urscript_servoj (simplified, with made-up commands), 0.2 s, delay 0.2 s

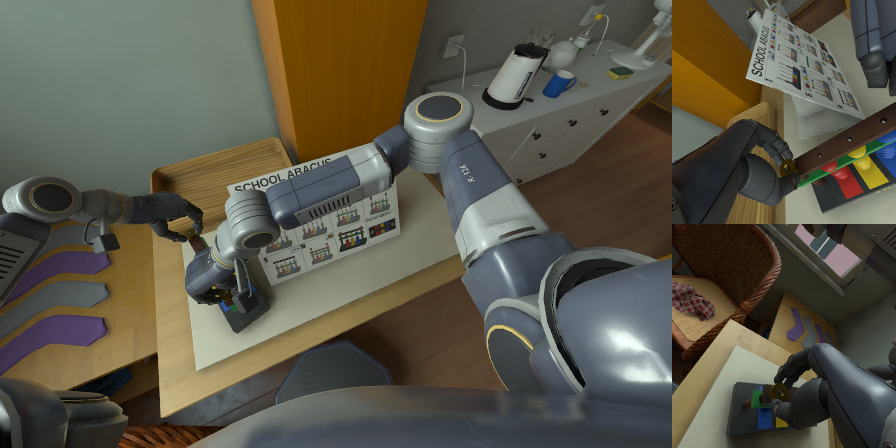R joints -1 87 -101 97 79 -43 9, 294 180 189, 0 1 -100, -6 100 1, 19, tips 14 30 124, 24 63 125, 6 64 125, -10 41 57, -21 41 52. L joints 75 71 -86 96 95 -67 -43, 460 270 189, 0 0 -100, -53 85 0, 18, tips 20 -30 124, 23 -64 125, 6 -63 125, -10 -41 57, -22 -41 52. Torso joints 623. Base. Head -11 57. Camera 101 -11 690, 53 -11 -84, -20 -98 0
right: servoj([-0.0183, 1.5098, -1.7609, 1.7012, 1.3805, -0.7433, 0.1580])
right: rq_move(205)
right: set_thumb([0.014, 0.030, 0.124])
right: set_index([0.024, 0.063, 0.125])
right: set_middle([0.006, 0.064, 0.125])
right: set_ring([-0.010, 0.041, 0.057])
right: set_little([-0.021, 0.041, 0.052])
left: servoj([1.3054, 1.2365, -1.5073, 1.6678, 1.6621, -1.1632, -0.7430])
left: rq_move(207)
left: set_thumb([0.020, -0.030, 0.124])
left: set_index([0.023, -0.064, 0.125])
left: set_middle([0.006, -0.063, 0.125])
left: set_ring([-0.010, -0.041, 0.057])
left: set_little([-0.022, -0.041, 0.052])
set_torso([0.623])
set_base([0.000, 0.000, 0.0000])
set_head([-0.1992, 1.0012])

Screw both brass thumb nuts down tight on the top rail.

right: servoj([-0.0286, 1.5270, -1.7799, 1.7426, 1.2300, -0.7580, 0.4199])
right: rq_move(245)
right: set_thumb([0.017, 0.052, 0.116])
right: set_index([0.022, 0.051, 0.122])
right: set_middle([0.006, 0.053, 0.120])
right: set_ring([-0.011, 0.043, 0.056])
right: set_little([-0.021, 0.042, 0.051])
left: servoj([1.2949, 1.2348, -1.5011, 1.6519, 1.6801, -1.1818, -0.7831])
left: rq_move(247)
left: set_thumb([0.011, -0.054, 0.115])
left: set_index([0.022, -0.051, 0.121])
left: set_middle([0.006, -0.052, 0.120])
left: set_ring([-0.010, -0.043, 0.056])
left: set_little([-0.021, -0.042, 0.051])
set_base([0.000, 0.000, 0.0003])
set_head([-0.2020, 1.0013])
